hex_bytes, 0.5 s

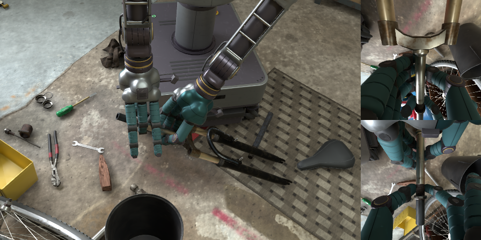R -63 1030 848, 3 99 -15, 19 -15 -97, 16, tips 0 -25 232, 37 138 227, 0 18 234, -37 124 232. L 26 1106 854, -48 86 -17, 17 -10 -98, 0, tips 0 12 230, 37 -4 233, 0 -11 234, -37 -4 232. Camera 1402, 5 76 65, 100 -7 0

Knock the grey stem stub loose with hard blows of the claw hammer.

801800800800800800FF78008008008008008008008008008008008008027FF7C6800800800FFA8007F280080080F801800800800800800800
